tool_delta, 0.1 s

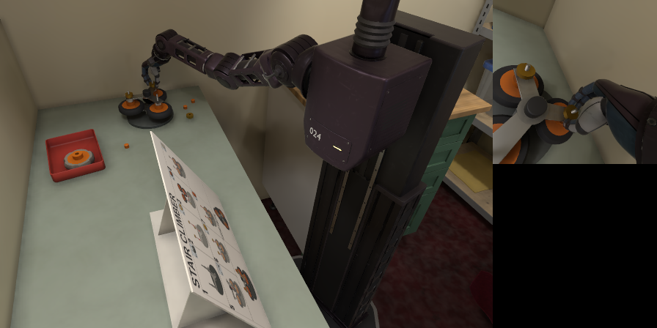R -327 642 1196, 1 100 -1, -81 1 59, 23, tips 12 22 105, 20 57 105, 5 58 105, -8 33 55, -18 33 49. Base. Camera 746, 2 65 76, 100 -2 0

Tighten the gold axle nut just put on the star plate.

R500501499499501464496t501502500i499499500m500499500r500500501l500500501 B500500500
